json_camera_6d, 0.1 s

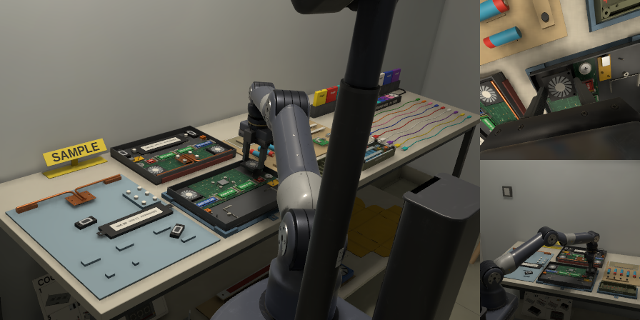R 42 3 1722, -11 89 44, 72 37 -59, 55. Base. Camera 809, 10 -89 -44
{"arm": {"position": [0.042, 0.003, 1.722], "rotation": [0.686, -0.250, 0.683, 0.719, 0.374, -0.585], "gripper": 0.055}, "base": [0.000, 0.000, 0.000]}

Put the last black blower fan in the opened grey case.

{"arm": {"position": [0.041, 0.007, 1.724], "rotation": [0.686, -0.251, 0.683, 0.719, 0.375, -0.585], "gripper": 0.047}, "base": [0.000, 0.000, 0.000]}
